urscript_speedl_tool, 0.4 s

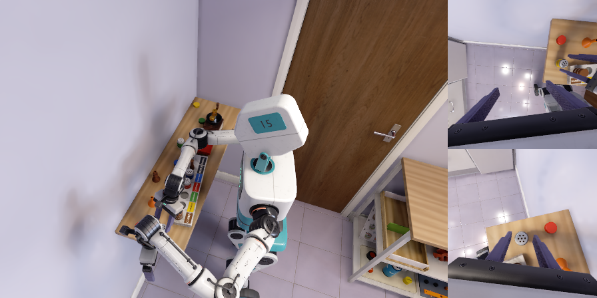R -168 1249 601, -21 94 -27, -78 0 62, 58. L -154 1100 395, 0 100 0, 7 0 100, 128. Base. Camera 1335, 7 76 65, 100 -9 0

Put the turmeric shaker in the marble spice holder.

speedl(in_tool([-0.029, -0.002, 0.075, 0.00, 0.00, 0.00]), a=5) # right
rq_move(139) # right
speedl(in_tool([0.000, 0.000, 0.000, 0.00, 0.00, 0.00]), a=5) # left
rq_move(0) # left
set_base([0.000, 0.000, 0.000])
